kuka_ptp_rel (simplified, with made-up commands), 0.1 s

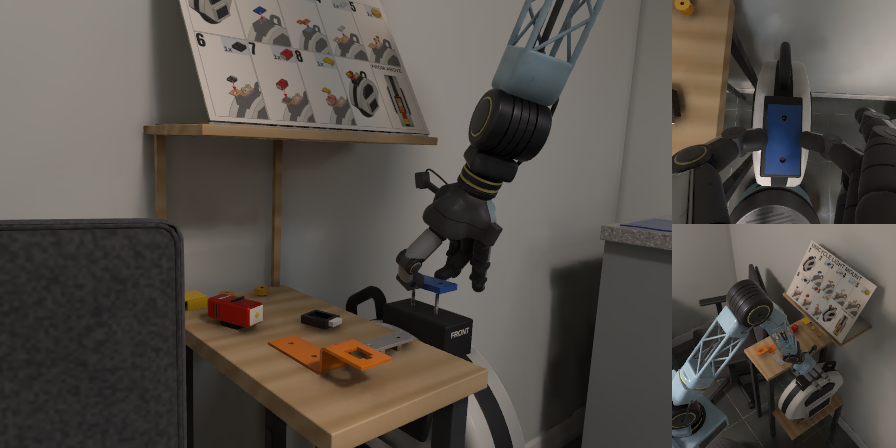R joints 24 35 10 126 30 -10 55, 675 -174 848, 44 -12 -89, -24 -97 2, 36, tips 0 -31 158, 30 98 175, 0 28 160, -30 104 173. Torso joints 488. Base. Camera 308 559 1059, 60 -79 -15, -79 -61 3

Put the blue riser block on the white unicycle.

PTP_REL {A1 0.14, A2 0.18, A3 0.18, A4 0.00, A5 -0.05, A6 -0.19, A7 0.01}
GRIP(21.5)
